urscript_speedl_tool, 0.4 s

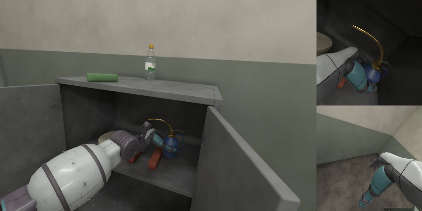R 370 -222 18, 0 100 0, 97 0 25, 119, tips 21 -14 152, 30 130 154, 6 130 155. L 81 350 608, 88 44 19, 21 0 -98, 71, tips 21 -13 153, 29 -104 154, 5 -105 154. Camera 986, 2 26 97, 100 -7 0

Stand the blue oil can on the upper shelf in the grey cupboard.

speedl(in_tool([0.000, 0.000, 0.000, 0.00, 0.00, 0.00]), a=5) # right
rq_move(0) # right
set_thumb([0.000, 0.000, 0.000]) # right
set_index([0.000, 0.000, 0.000]) # right
set_middle([0.000, 0.000, 0.000]) # right
speedl(in_tool([-0.019, -0.129, 0.208, 0.37, -0.01, -0.19]), a=5) # left
rq_move(134) # left
set_thumb([0.000, 0.000, 0.000]) # left
set_index([0.000, 0.000, 0.000]) # left
set_middle([0.000, 0.000, 0.000]) # left
